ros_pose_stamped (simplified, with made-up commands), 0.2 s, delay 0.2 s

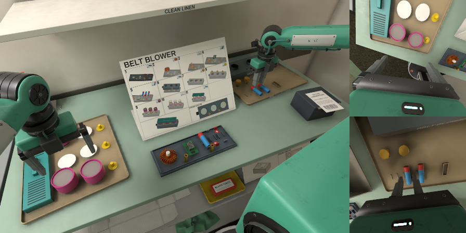R 566 -413 57, -1 1 -100, -10 -100 0, 25. L 491 388 188, 0 0 -100, 0 -100 0, 110. Base. Camera 96 294 610, 62 -35 -70, -52 -85 -4
right_pose: {position: {x: 0.5661, y: -0.4128, z: 0.0572}, orientation: {x: -0.999, y: 0.049, z: 0.005, w: 0.003}}
right_gripper: {position: 0.0253}
left_pose: {position: {x: 0.4914, y: 0.3880, z: 0.1879}, orientation: {x: -1.000, y: 0.000, z: 0.001, w: 0.000}}
left_gripper: {position: 0.1100}
base: {forward: 0.0000, left: 0.0000, turn_left: 0.000}

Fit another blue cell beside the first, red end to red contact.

right_pose: {position: {x: 0.5661, y: -0.4137, z: 0.0553}, orientation: {x: -0.999, y: 0.053, z: 0.004, w: 0.000}}
left_pose: {position: {x: 0.4912, y: 0.3884, z: 0.1878}, orientation: {x: -1.000, y: 0.000, z: 0.001, w: 0.000}}
base: {forward: 0.0001, left: 0.0000, turn_left: 0.000}
